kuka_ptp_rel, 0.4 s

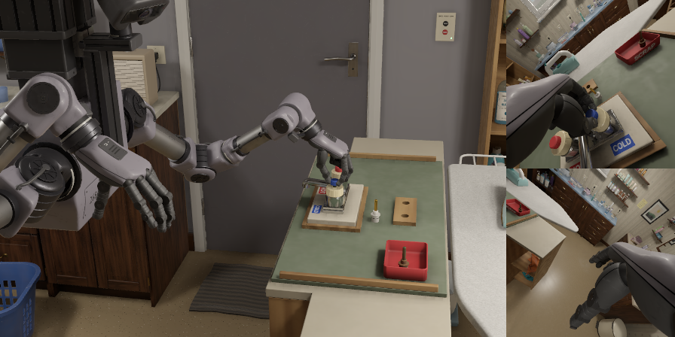R joints 50 96 120 -79 98 -150, 304 -370 417, 0 0 -100, 100 0 0, 96, tips 15 -12 123, 26 105 124, 5 106 125, -16 106 122, -40 102 103. L joints 20 43 112 41 -88 14, 533 440 125, 2 0 -100, -100 2 -2, 13, tips 12 -34 123, 22 -61 124, 5 -64 125, -12 -42 56, -28 -40 52. Torso joints 674. Base. Camera 728 -1313 927, -21 89 -40, 98 21 -4

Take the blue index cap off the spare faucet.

R: PTP_REL {A1 0.19, A2 -0.23, A3 -0.02, A4 -0.11, A5 0.31, A6 -0.01}
L: PTP_REL {A1 0.47, A2 0.22, A3 0.34, A4 0.34, A5 -0.68, A6 0.30}
L: GRIP(0.0)
L: SET_thumb({thumb_x 0.7, thumb_y 5.0, thumb_z 6.9})
L: SET_index({index_x -0.1, index_y -3.2, index_z 2.7})
L: SET_middle({middle_x 0.0, middle_y -1.8, middle_z 1.7})
L: SET_ring({ring_x -0.1, ring_y -1.0, ring_z -0.9})
L: SET_little({little_x -0.3, little_y -1.2, little_z -0.8})
